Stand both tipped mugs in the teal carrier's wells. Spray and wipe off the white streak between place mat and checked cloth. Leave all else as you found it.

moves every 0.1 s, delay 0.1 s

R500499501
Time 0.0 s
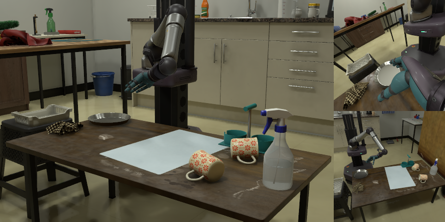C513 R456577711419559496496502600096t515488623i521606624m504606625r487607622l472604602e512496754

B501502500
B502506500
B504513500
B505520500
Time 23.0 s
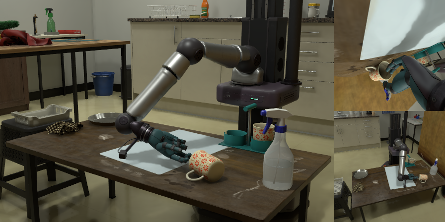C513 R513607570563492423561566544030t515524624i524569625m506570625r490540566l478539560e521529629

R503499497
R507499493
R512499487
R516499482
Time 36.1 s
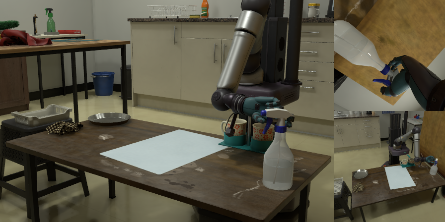C513 R578573542507500400599508507062t515508624i523587626m506584625r490540566l479539560e577489620

Rt500504500i500496500m500495500
Rt500504500i500501500m500495500
Rt500499500m500495500
Rt500499500m500495500
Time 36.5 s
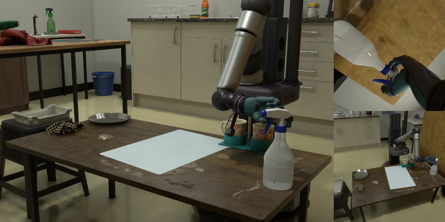C513 R579573542507500400599508507056t515511624i523586626m506579626r490540566l479539560e577489620

Rm500494500
Rt500505500i500499500m500499499
Rt500511500i500497500m500498499r500500498l500500498
R499496501t501516499i500494500m500496498r500500497l501500497
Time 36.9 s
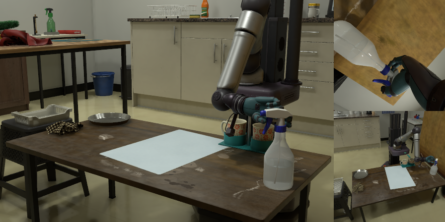C513 R578573542507500400599508507055t515511624i523586626m506577626r490540566l479539560e577489620

R499490501t501513499m500493498
R494484502500501499500i500493500m500491498r500500497l501501497
R486478504500503497500t499512498r500500497
R474479508502506495500l500500498
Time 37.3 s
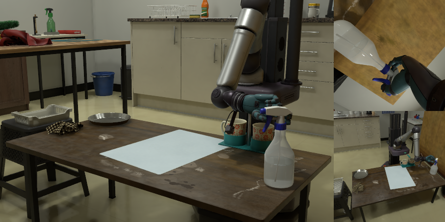C513 R577570542507501400599508507052t517514625i524585626m507578625r490540562l479540556e577487621

R463482511503508492500r500500497l500500498e488490510
R455488515504510490500e484494507
R451492516504511489500r500501497l500501498e482497506
R450494518503512489500e479498506
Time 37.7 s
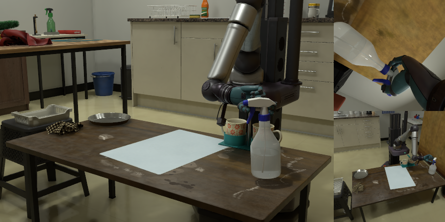C513 R564565546497504400600499497052t516513624i524584626m507577625r490540559l479540554e573483625

R451495520502513489500e478499507
R451496521502513488500r499501498l500501498e478500506
R452497523501513488500e477501506
R452498525500513487500e476503506
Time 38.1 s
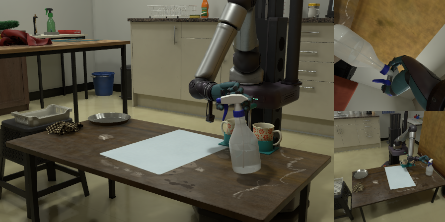C513 R547564553483509402597486482053t514513624i524584626m507577625r490541557l478541552e566483627

R454499526499513487500t502514499r500502499e475504506
R455501528498513487500e474506506
R456501530497513488500t504514499e474506506
R457502532497513488500e473508506
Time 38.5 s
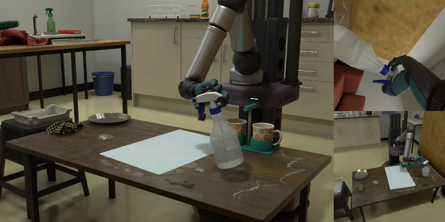C513 R530564562470512405590472468053t513513624i524583626m507577625r490543556l478542551e558484629

R458501533496513488500e471508508
R459502534495513488500e462506518
R460502535494513489500t505514498i499496499e454505528
R461503537493513490500e451505535
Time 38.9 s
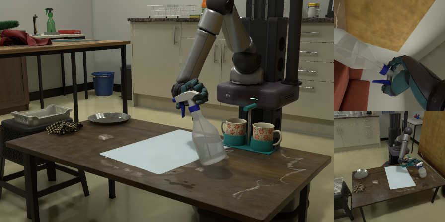C513 R515566573457512411580459456052t513513624i524583626m508577625r490543556l478542551e548486632

R463502539493512490500e451506541
R464502540492512491500e451508547
R465502540492511491500t507514499e455510548
R466502541491511492500e457512550
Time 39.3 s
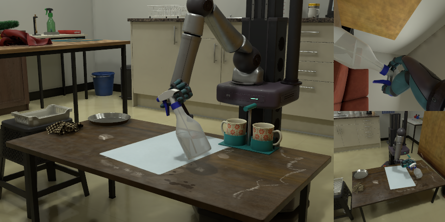C513 R502567587445510417568447449052t514513624i523582625m508577625r490543556l478542551e531487646

R467502541491511493500e460514555
R467501542491511493500e463515561
R468501543491510494500e468517564
R469500543491509495500e473518562
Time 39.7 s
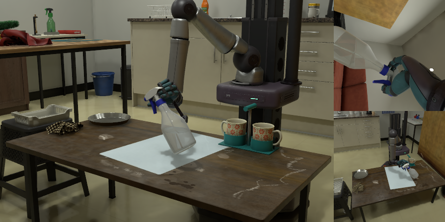C513 R490568601435507424556437446052t514512624i523582625m508577625r490543556l478542551e517492664

R469500544491509496500e478520565
R470499543491509496500t508515498i500498500m497493498e483520560
R472499543491509496500e488520558
R476499537492508497500e492517547
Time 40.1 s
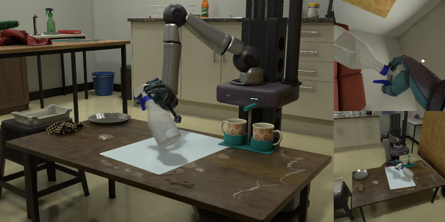C513 R479568616428503431548430447052t514512624i523582625m508577625r490543556l478542551e509498686

R482499528493506498500e495513533
R489499517495504498500
R495499508
hold
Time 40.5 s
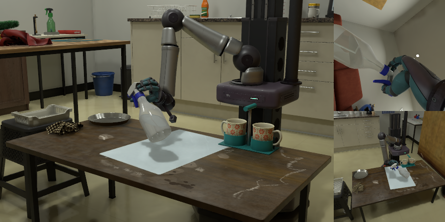C513 R473568626423500436543426448052t514513624i523582625m507577625r490543556l478542551e507502699

hold
hold
hold
hold
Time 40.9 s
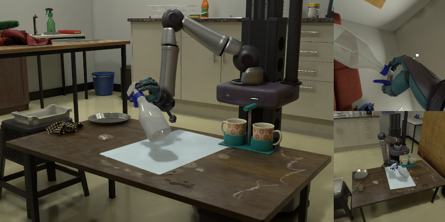C513 R472568626423500436542426448052t514513624i523582625m507577625r490543556l478542551e507502700

hold
R502498500
hold
hold
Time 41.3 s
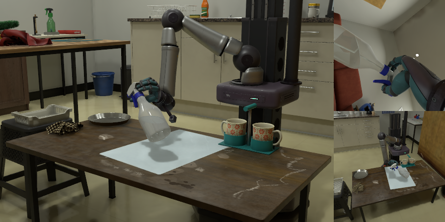C513 R472568626423500436542426448052t514513624i523582625m507577625r490543556l478542551e507502699

hold
hold
hold
R501498500
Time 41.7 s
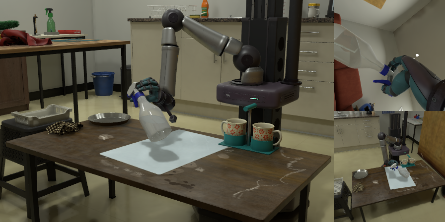C513 R473568626423500436542426448052t514513624i523582625m507577625r490543556l478542551e507502699

Rt509523496i500493500m498488497r500500501
R501497500t510534492i499487499m498483495
Rt510535492
Rt510536490i499486498m498481494
